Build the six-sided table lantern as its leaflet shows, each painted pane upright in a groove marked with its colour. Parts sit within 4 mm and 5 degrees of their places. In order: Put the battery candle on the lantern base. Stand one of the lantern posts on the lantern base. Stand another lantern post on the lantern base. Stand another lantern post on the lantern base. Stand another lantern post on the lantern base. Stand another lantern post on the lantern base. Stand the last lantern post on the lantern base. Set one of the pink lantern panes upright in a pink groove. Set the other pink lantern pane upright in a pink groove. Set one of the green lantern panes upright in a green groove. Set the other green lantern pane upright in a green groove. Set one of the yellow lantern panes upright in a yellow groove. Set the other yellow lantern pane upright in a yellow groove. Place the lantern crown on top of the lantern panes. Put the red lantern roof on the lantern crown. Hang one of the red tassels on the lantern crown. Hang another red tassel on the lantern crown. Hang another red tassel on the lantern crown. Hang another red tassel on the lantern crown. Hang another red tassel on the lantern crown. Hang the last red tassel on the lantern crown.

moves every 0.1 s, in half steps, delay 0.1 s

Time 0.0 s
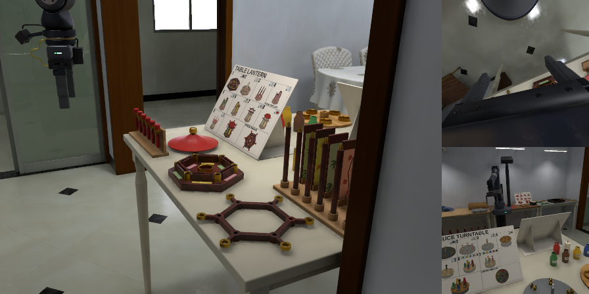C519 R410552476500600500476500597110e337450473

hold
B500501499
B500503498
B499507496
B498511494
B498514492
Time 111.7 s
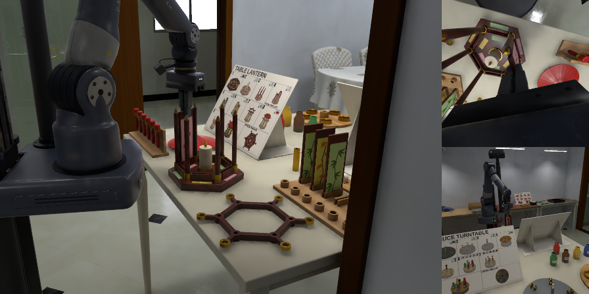C519 R473576535500600499418500557005e441454488

R500498498
hold
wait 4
R502500498500500500517
hold
hold
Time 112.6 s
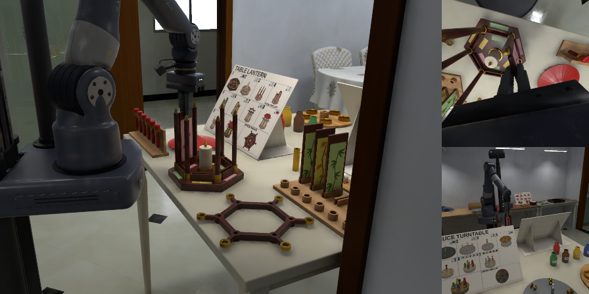C519 R474576535500600499418500557019e441455488

hold
hold
hold
hold
hold
R500488498
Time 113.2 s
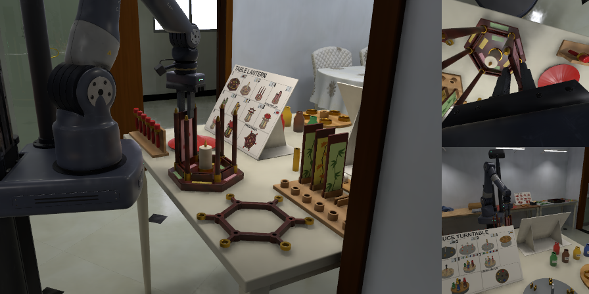C519 R474576535500600499418500557022e441455488

R500474498
R501458496
R509448492500502500500
R527448481500504500500
R546454465500506500500
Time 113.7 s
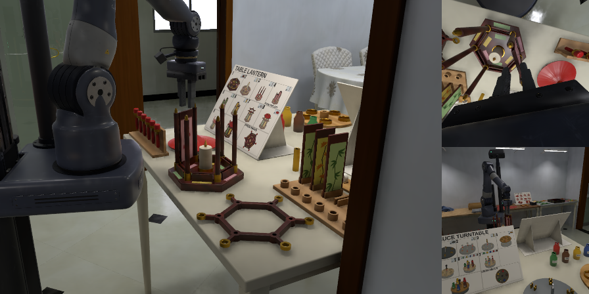C519 R476565533500600499419500558022e438452481

R567464453500508500500
R579474445500510500503
R587482440500510500500
R587488440500510498500
R587492440498512498500
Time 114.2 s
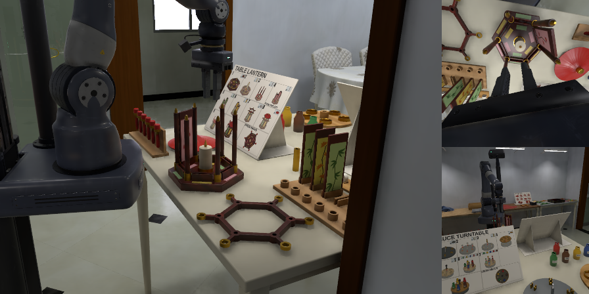C519 R495558521499600500423499564025e440452477

R587496440498512498500
R589498439500510500500
R587500440500510500503
R589502439500512498500
R587504440500512498500
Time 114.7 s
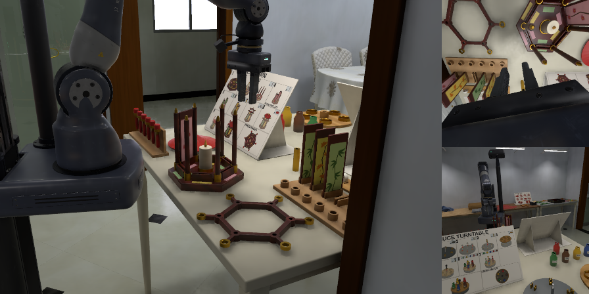C519 R521558503499600500432499573028e455455475

R587504440498510498500
R587504440498510498500
R587506440500512498500
R585508442500512498500
R583510442500510500500
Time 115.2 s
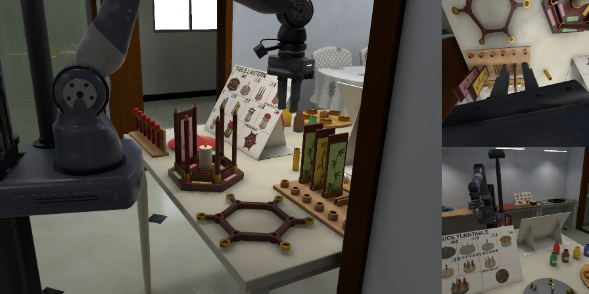C519 R545559487499600500440500580028e471463472

R585510440500510500500
R585510440500510498500
R585512442500512498500
R583514442500512498500
R585516440500510498500
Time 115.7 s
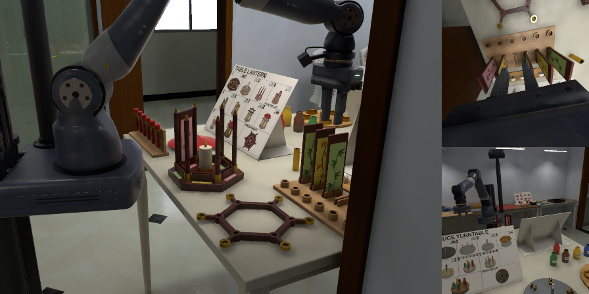C519 R569563471499600500448499586028e489477466

R583516442500510498500
R578518447500510498500
R563518454500508498500
R548518463500506500500
R533514478500504500500
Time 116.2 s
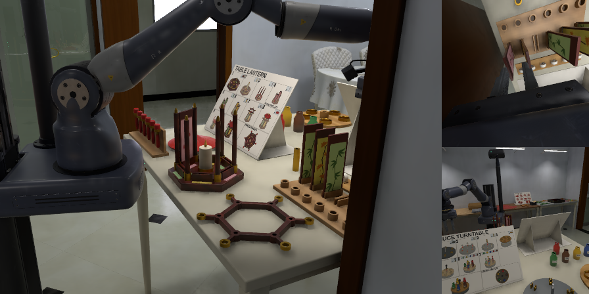C519 R587568459499600500455499589028e503494461

R516512489500502498500
R505506495
hold
hold
hold
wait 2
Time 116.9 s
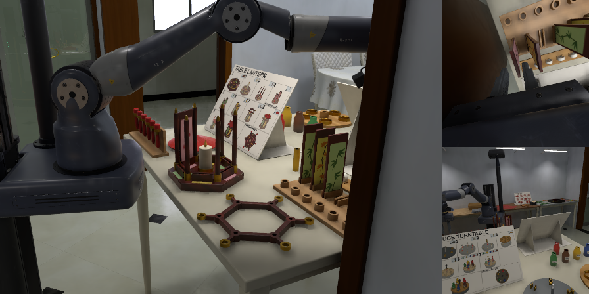C519 R591570456500600500456500590028e507502459

R496496501
hold
hold
hold
R498508500
R498520500
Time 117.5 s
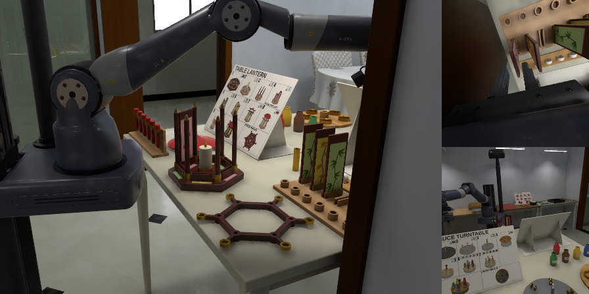C519 R591570457500600500456500590028e507502460

R500534500500502500500
R500540498
R500534498
R498520498
R498508500
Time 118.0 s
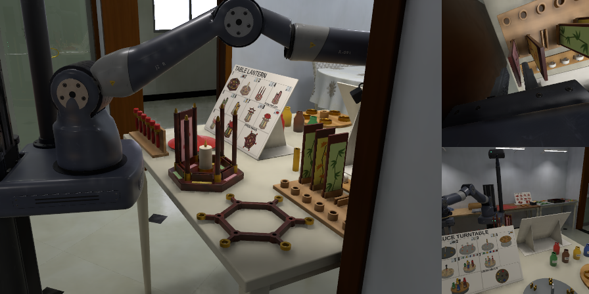C519 R591579457500600500457500590028e508505460

hold
R498500500498500500472
hold
R498498500500500500500
hold
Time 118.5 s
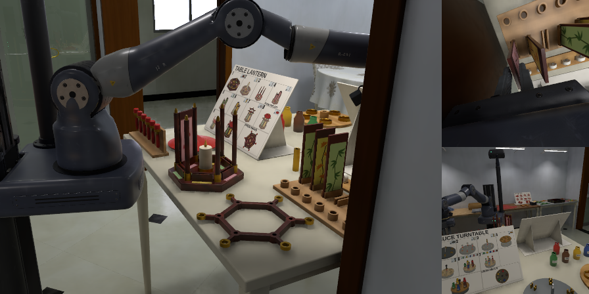C519 R591580457499600500457500590009e508505460

hold
hold
R498498498
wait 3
R498486500
R498474500
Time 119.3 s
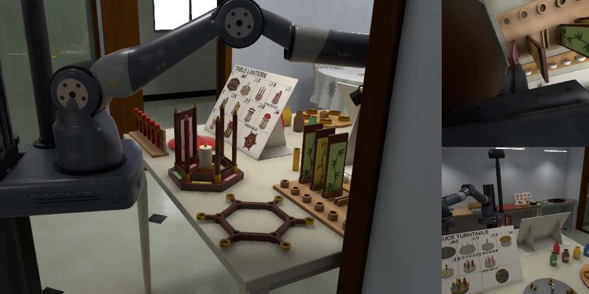C519 R591579457499600500457500590005e508505460

R498456500
R498442498
R498422498
R496404501
R489394506
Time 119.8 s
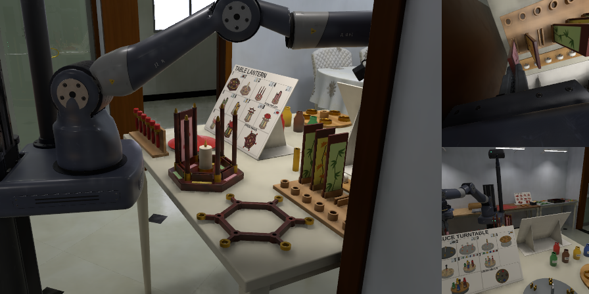C519 R591561457500600500457500590005e506501460

R481398509
R472398515
R463402521
R452408529500498500500
R445416534
